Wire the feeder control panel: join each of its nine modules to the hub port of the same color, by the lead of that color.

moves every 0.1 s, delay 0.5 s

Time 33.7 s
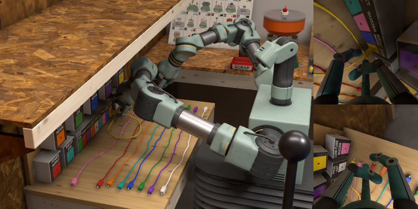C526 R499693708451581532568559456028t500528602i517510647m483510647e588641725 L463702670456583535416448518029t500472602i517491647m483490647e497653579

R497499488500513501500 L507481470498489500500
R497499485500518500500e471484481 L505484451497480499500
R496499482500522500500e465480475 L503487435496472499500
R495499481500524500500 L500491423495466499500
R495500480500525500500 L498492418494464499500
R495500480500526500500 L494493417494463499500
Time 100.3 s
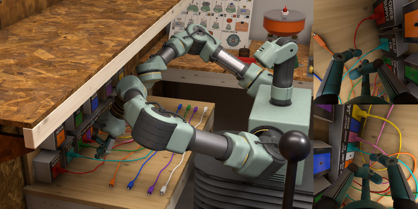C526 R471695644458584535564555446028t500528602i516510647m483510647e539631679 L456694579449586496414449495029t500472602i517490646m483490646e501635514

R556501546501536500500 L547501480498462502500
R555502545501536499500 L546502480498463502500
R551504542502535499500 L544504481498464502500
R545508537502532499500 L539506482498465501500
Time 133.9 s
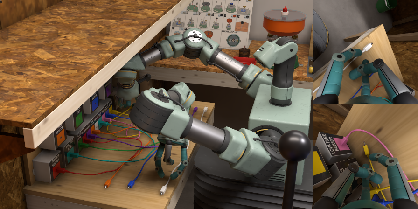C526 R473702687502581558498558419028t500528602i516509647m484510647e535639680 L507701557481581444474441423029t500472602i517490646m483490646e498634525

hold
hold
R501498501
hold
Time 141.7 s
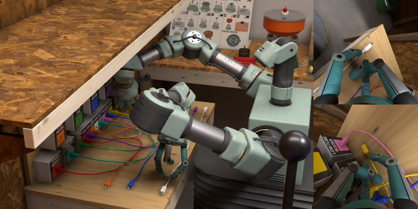C526 R473702686504581559495559419028t500528602i517509647m484509647e534640679 L507701557481581444474441423029t500472602i517490646m483490646e498634525

Rm499502500
R501502501i501504501m498504501
Ri502505502m497505502
Ri503507502m497507503
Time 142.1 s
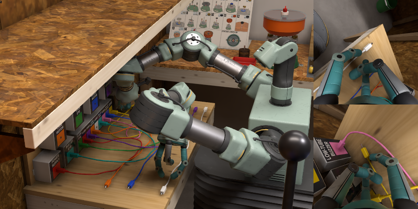C526 R473707690504581559494559419027t500528602i516509647m484509647e534643682 L507701557481581444474441423029t500472602i517490646m483490646e498634525

Ri504509503m496508503
Ri485494494m515494494
Rm516493492
Rm513493493
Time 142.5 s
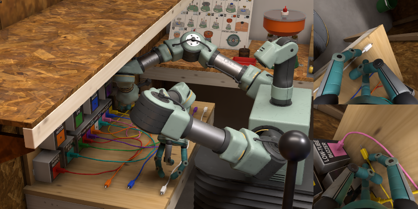C526 R473707691504581559494559419026t500528602i516508646m484508646e534643682 L507701557481581444474441423029t500472602i517490646m483490646e498634525

Ri491498496m509497495
Rm510498495
Ri492500497m511497495
Rt500500499m512497494
Rt500500498
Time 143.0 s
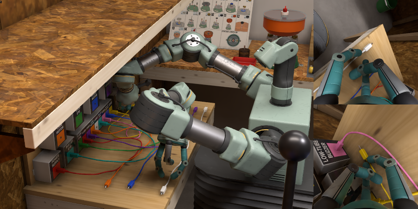C526 R473708691505581558494559419015t500528602i508504644m492505643e534643682 L507701557482581444474441423029t500472602i517490646m483490646e498634525

Ri491500496m511497494
hold
hold
R502499499500502500500
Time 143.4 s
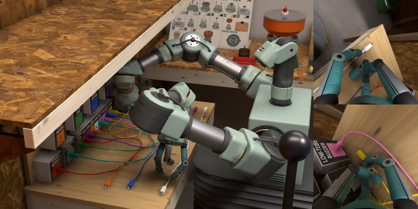C526 R473708691504581559494559419014t500528602i509504644m493504643e534643682 L507701557481581444474441423029t500472602i517490646m483490646e498634525

R504498497500506500500
R507498495500511500500
R509497493500515500500
R509498493500518500500
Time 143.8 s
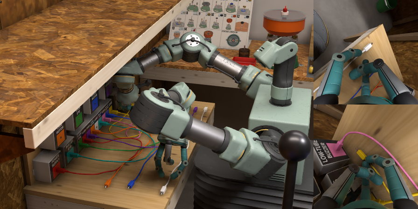C526 R473708691504581558494559419014t500528600i509504644m494503643e534643682 L507701557481581444474441423029t500472602i517490646m483490646e498634525

R508499493500519500500
R507500494500517500500
R506500495500513500500
hold
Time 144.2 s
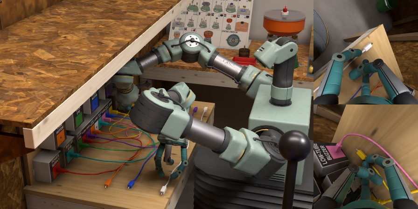C526 R475708689510581558486559420014t500528600i509504644m494503643e533643680 L507701557481581444474441423029t500472602i517490646m483490646e498634525

hold
hold
hold
hold
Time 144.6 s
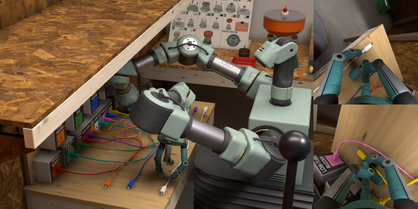C526 R477708687521581555471559424014t500528600i509504644m494503642e530645676 L507701557481581444474441423029t500472602i517490646m483490646e498634525

hold
Rt500500502i508505499m492505499
Rt500499500
Rt500500499i508504499
Ri507504501m490505503
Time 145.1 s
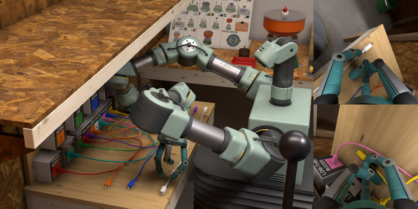C526 R478708687523581554469559425014t500528600i509504644m494503642e530645676 L507701557481581444474441423029t500472602i517490646m483490646e498634525

Ri503502503m495503504
Rt500500501i500502504
Ri496500502m501500503
Rt500500502i496501503m502500503
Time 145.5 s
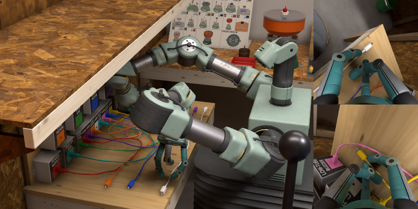C526 R478708687523581554469559425024t500528601i516508643m487507641e530645676 L507701557481581444474441423029t500472602i517490646m483490646e498634525

Ri498503503m503501503
Ri501505503m501503503
Ri504508502m498505502
Ri507509500m496507500
